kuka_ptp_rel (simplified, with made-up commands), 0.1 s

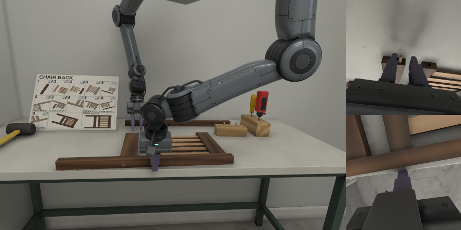R joints 19 4 -144 87 16 -67 67, -86 23 19, 12 23 -97, 88 -47 0, 0. L joints 0 72 -84 97 -17 -2 -26, 16 361 37, -19 -37 -91, 88 -48 1, 28. Torso joints 655. Base. Camera -400 -497 349, 57 78 -25, 81 -58 4

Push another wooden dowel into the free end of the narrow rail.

R: PTP_REL {A1 -0.05, A2 -0.06, A3 0.08, A4 -0.08, A5 -0.05, A6 0.02, A7 -0.01}
L: PTP_REL {A1 0.54, A2 -0.02, A3 0.42, A4 3.20, A5 1.65, A6 -6.08, A7 -2.47}
